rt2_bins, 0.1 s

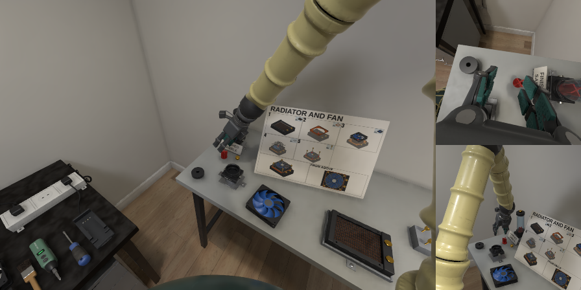R 713 6 119, 21 41 -89, 79 -61 -9, 54. Base. Camera 135 3 587, 77 4 -64, 5 -100 0

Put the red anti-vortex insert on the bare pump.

0 135 122 124 122 123 130 132 128 128 128
